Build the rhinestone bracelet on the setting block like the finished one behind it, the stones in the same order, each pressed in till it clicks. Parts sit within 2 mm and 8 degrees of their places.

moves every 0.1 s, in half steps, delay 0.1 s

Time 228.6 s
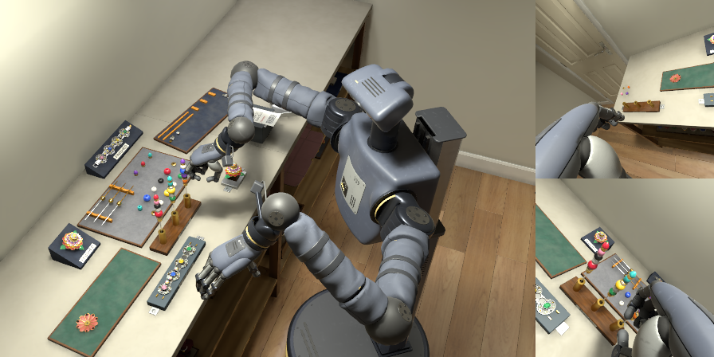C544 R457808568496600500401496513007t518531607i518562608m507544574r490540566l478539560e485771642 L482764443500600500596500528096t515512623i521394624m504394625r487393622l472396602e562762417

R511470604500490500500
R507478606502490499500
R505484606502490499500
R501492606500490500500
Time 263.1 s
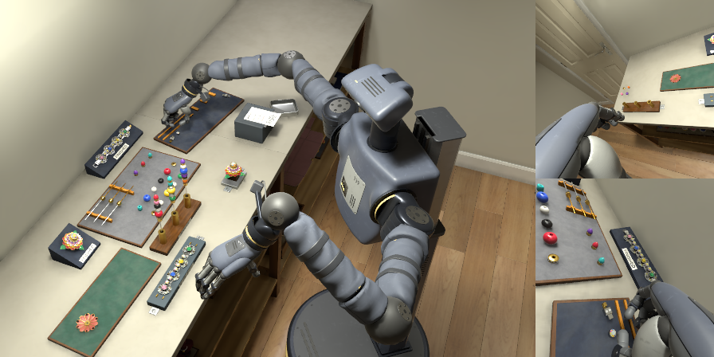C544 R422847672497600498406497466007t518531607i518563608m506543574r490540566l478539559e522783677 L482764444500600500596500528096t515512623i521394624m504394625r487393622l472396602e562762417

hold
hold
hold
R500512500
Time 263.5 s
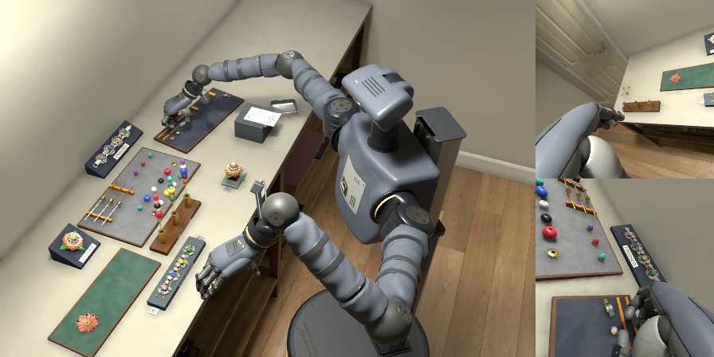C544 R422848673496600499406496466007t518531607i518563608m506543574r490540566l478539559e522783676 L482764444500600500596500528096t515512623i521394624m504394625r487393622l472396602e562762417

R500522500
R499526498
R500524500
R500520500
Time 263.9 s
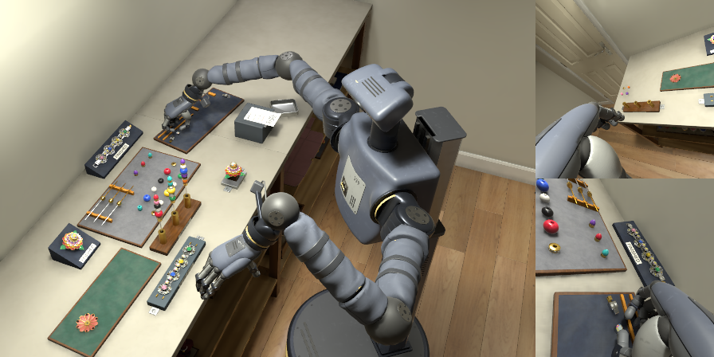C544 R421852673496600499406496466007t518531607i518563608m506543574r490540566l478539559e521783676 L482764444500600500596500528096t515512623i521394624m504394625r487393622l472396602e562762417

R500514500
hold
hold
hold
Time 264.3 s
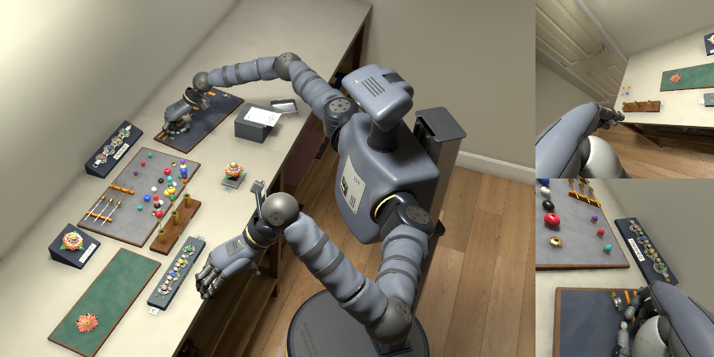C544 R421855673496600499406496466007t518531607i518563608m506543574r490540566l478539559e520784675 L482764444500600500596500528096t515512623i521394624m504394625r487393622l472396602e562762417

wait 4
Rt500505500i501495500
hold
Ri501494500
Ri500494500
Rt500498499i500499499
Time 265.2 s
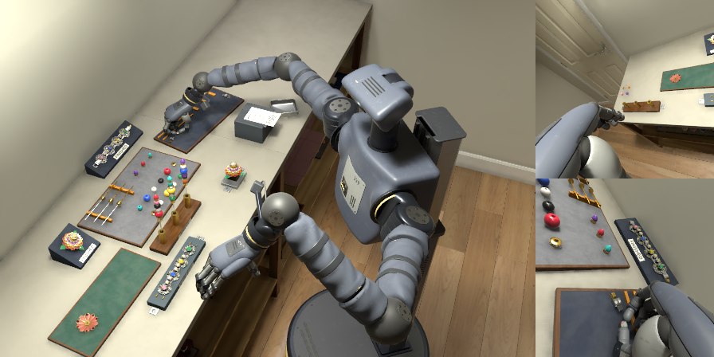C544 R421855673496600499406496466001t518535607i519559608m506543574r490540566l478539559e520784675 L482764444500600500596500528096t515512623i521394624m504394625r487393622l472396602e562762417

R502500499t500500498i500497497m500500498r500501498l500500499
Rt501502498m501500497r500500497l501500497
Rt501503499i501496499m501500497r500500497
Rm500500497r500500497l501501497
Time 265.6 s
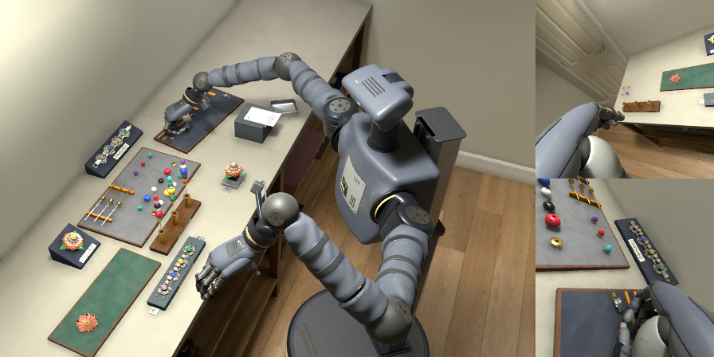C544 R422855673496600499406496466001t518534606i519557607m506543572r490540564l479539558e520784676 L482764444500600500596500528096t515512623i521394624m504394625r487393622l472396602e562762417

Rm500500497r500500497
Rt500504498m500500497r500500497l500500498
Ri500496498m500500497r500500497l500500498
hold
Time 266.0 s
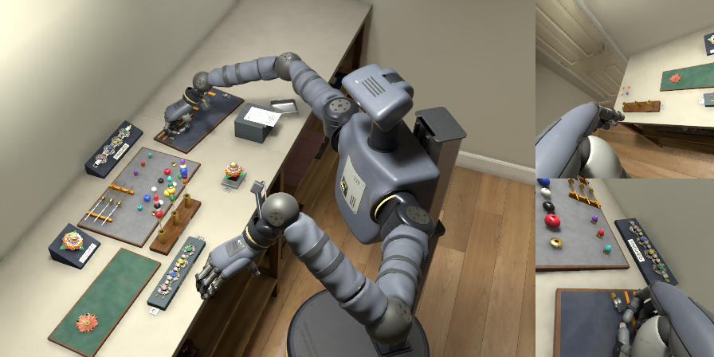C544 R421855673496600499406496466000t518534606i519556608m507543568r490540560l479540555e520784676 L482764443500600500596500528096t515512623i521394624m504394625r487393622l472396602e562762417

R500502500m500501498r500501498l500501498
hold
hold
R500498500m500501499r499502499
R500492500
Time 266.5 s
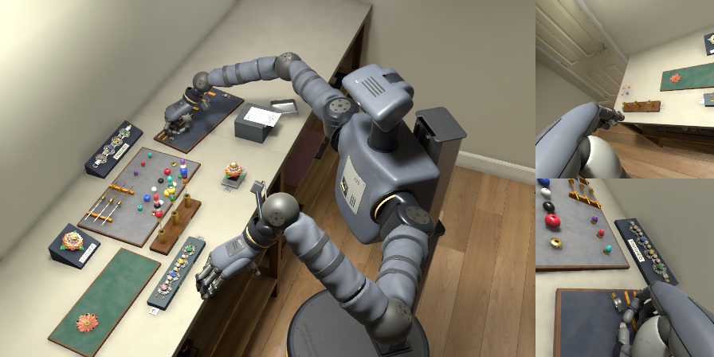C544 R422855673496600499406496466001t518534606i519556608m507544565r490541558l479541552e520784676 L482764443500600500596500528096t515512623i521394624m504394625r487393622l472396602e562762417

R501478497
R504462489
R515446471
R521436452500502500500
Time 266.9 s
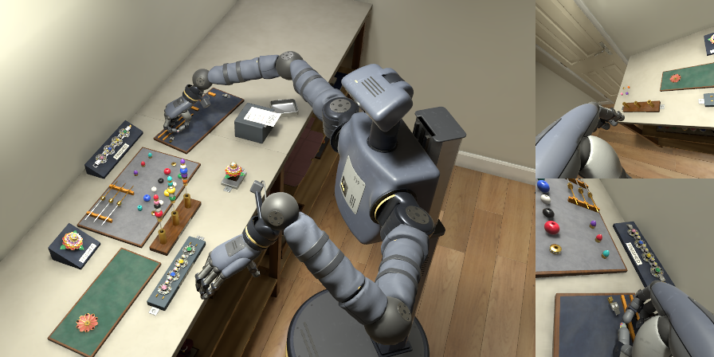C544 R422850671496600499406496466001t518534606i519556608m507545564r490542557l478541552e522783676 L482764444500600500596500528096t515512623i521394624m504394625r487393622l472396602e562762417

R528432435499504498500
R534434423499504498500
R536440418500506500500
R537444415500506500500
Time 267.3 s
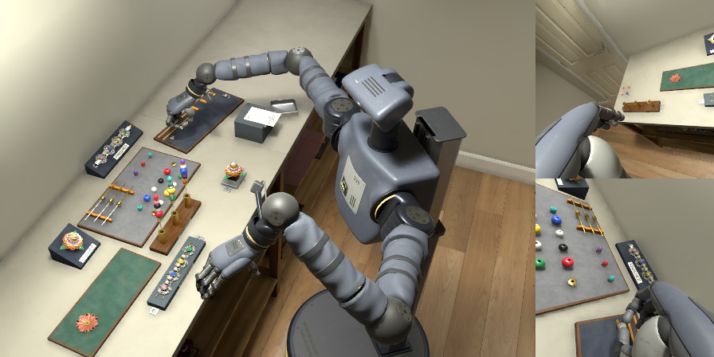C544 R428836658497600499405496468001t518534606i519556608m507545564r490542557l478541552e530781680 L482764444500600500596500528096t515512623i521394624m504394625r487393622l472396602e562762417

R538444415499508498500
R540446414499508498500
R543448415499508498500
R543450415499510498500
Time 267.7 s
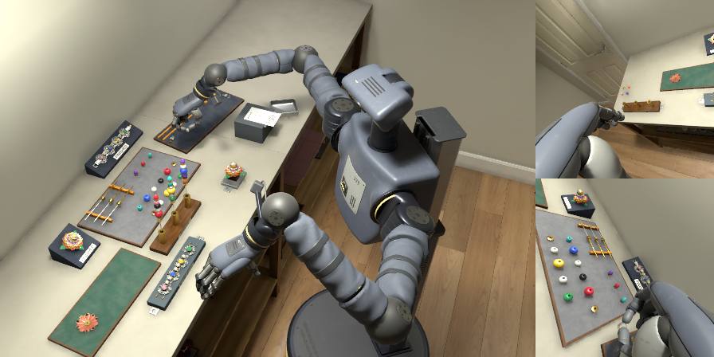C544 R436824640496600499404496473001t518534606i519556608m507545564r490542557l478541552e533780681 L482764444500600500596500528096t515512623i521394624m504394625r487393622l472396602e562762417

R542452413500510500500
R541454411500510500500
R540456409499512498500
R539460407499512498500
